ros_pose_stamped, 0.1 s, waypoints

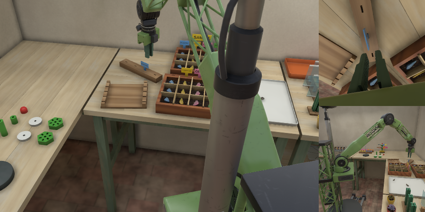R 981 100 107, 0 0 -100, 63 -77 0, 16. Base. Camera -363 368 831, 78 -19 -60, -23 -97 1
pose: {position: {x: 0.9806, y: 0.1002, z: 0.1074}, orientation: {x: -0.942, y: -0.337, z: 0.001, w: 0.000}}
gripper: {position: 0.0160}
base: {forward: 0.0000, left: 0.0000, turn_left: 0.000}

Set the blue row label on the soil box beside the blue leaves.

pose: {position: {x: 0.9947, y: 0.1174, z: 0.0908}, orientation: {x: -0.950, y: -0.311, z: 0.001, w: -0.001}}
base: {forward: 0.0002, left: 0.0005, turn_left: 0.000}
